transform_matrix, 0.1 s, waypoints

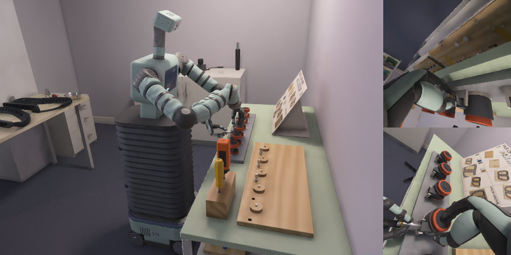R 483 -80 92, -8 -13 -99, 50 85 -15, 30, tips 12 18 104, 20 60 105, 5 61 105. L 421 -80 45, 100 -6 -5, 8 64 77, 2, tips 13 -31 105, 20 -45 106, 5 -47 105. Base. Camera 676 -1412 661, -29 87 -40, 96 29 -5
right matrix: -0.864 0.498 -0.079 0.483 0.504 0.853 -0.133 -0.080 0.002 -0.155 -0.988 0.092; gripper: 0.030; thumb: 0.012 0.018 0.104; index: 0.020 0.060 0.105; middle: 0.005 0.061 0.105
left matrix: 0.014 0.078 0.997 0.421 0.768 0.637 -0.061 -0.080 -0.640 0.767 -0.051 0.045; gripper: 0.002; thumb: 0.013 -0.031 0.105; index: 0.020 -0.045 0.106; middle: 0.005 -0.047 0.105
base: 0.000 0.000 0.000

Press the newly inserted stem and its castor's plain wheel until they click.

right matrix: -0.864 0.498 -0.079 0.484 0.504 0.853 -0.133 -0.080 0.001 -0.155 -0.988 0.092; thumb: 0.013 0.017 0.104; index: 0.020 0.061 0.105; middle: 0.005 0.060 0.105
left matrix: 0.014 0.079 0.997 0.421 0.769 0.637 -0.061 -0.079 -0.640 0.767 -0.051 0.045; gripper: 0.000; thumb: 0.015 -0.042 0.101; index: 0.018 -0.038 0.104; middle: 0.005 -0.044 0.103
